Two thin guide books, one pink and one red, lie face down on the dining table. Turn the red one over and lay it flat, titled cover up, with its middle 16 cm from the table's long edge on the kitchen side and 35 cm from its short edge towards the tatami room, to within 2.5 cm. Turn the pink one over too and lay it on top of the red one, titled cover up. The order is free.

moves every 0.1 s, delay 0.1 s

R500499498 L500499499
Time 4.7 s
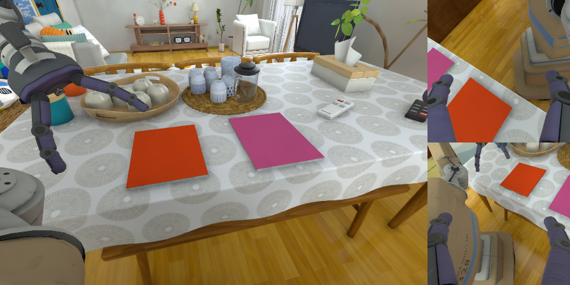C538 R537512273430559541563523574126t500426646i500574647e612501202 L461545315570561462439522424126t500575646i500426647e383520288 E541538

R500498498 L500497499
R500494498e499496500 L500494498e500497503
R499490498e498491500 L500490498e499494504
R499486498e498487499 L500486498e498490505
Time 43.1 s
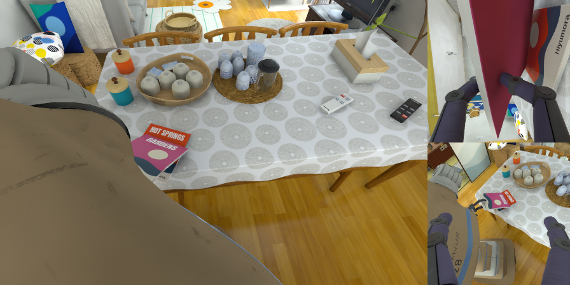C556 R551508283435559548570523568126t500426646i500574647e611495199 L441633316523505597499600495003t500508643i500489646e411575243 E547555

L500532500
L501532500500499500500
L500530500
L500527500
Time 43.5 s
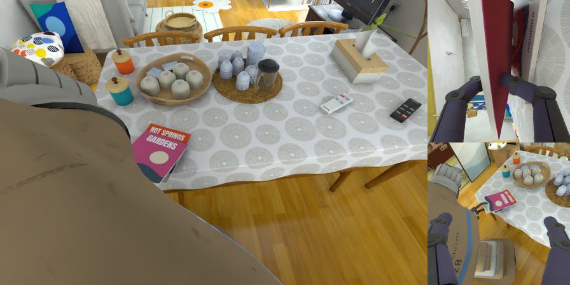C556 R551508283435559548570523568126t500426646i500574647e611495199 L440646316523504597499600496003t500509643i500489646e421586244 E547555

L500520500
L500514500
L499508499
hold
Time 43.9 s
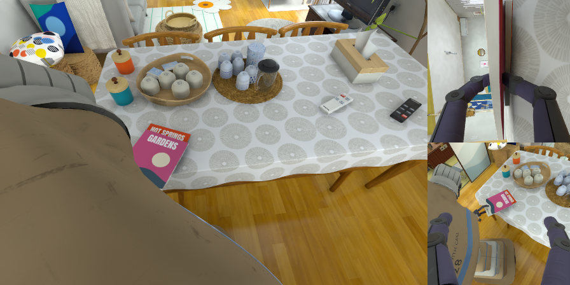C556 R551508283435559548570523568126t500426646i500574647e611495199 L440655316523504597499600496003t500510644i500490645e431594247 E547555

hold
hold
Lt500488495i500519491
L499499498t500499500i500501500
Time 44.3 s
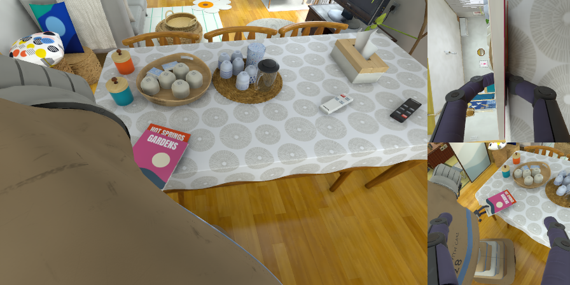C556 R551508283435559548570523568126t500426646i500574647e611495199 L440656316523505597499600496003t500510645i500490645e432595247 E547555

L498499495499499500500t500502500i500498500
L496499492498499500500t500504499i500496500
L495499485496497501500t500510500i500489500
L494498480493495501500t500514500i500487500
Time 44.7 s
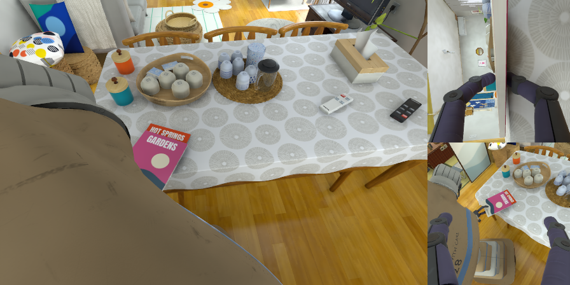C556 R551508283435559548570523568126t500426646i500574647e611495199 L439656313521507597499600493010t500514645i500487645e432594246 E547555

L495495478489492502500t500510501i500489501
L495493479486490502500i500494501
L496490483483488502500
L499488491482487501500
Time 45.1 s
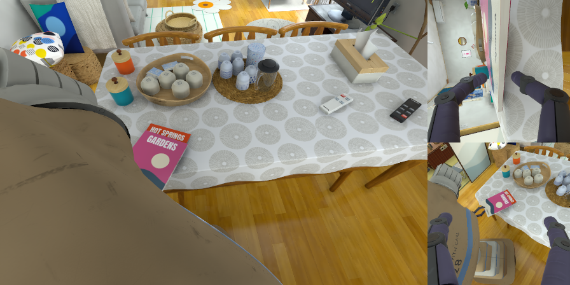C556 R551508283435559548570523568126t500426646i500574647e611495200 L437655305508525597498597476034t500526646i500476646e425584239 E547555

L501486500481487500500e473473501
L503487507481487499500e472486514
L504492514486492499500e478496518
L505496519491497499500
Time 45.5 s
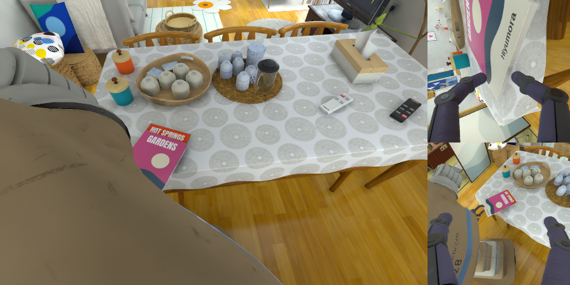C556 R551508283435559548570523568126t500426646i500574647e611495200 L438650305491550586505586450034t500526646i500475646e414573239 E547555

L506498523494500499500
L506499524494500499500t500499500
L507499526494500499500
L507500525494500499500
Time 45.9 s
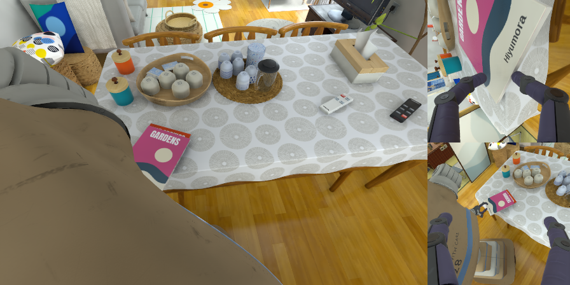C556 R551508283435559548570523568126t500426646i500574647e611495200 L440650314491559580506581441034t500526646i500475646e409574245 E547555

L507500525494500499500
L507499525494500499500
L506499525494500499500
L507500525494500499500
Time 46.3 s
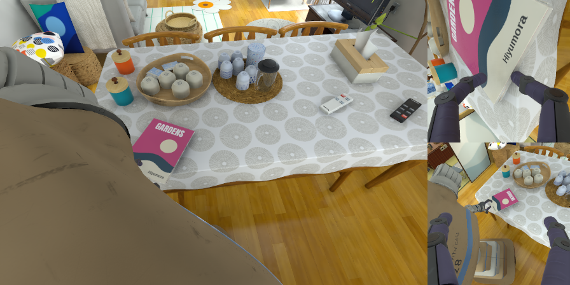C556 R551508283435559548570523568126t500426646i500574647e611495199 L443651325492567574507575434034t500526646i500475646e407578252 E547555

L507500523
L506499522
L505499520
L505499518
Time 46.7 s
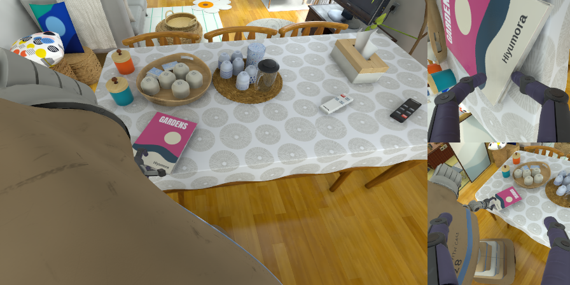C556 R551508283435559548570523568126t500426646i500574647e611495199 L446651334492570571507571430034t500526646i500475646e407583258 E547555

L504499515
L503499511
L501500507t500498500
hold
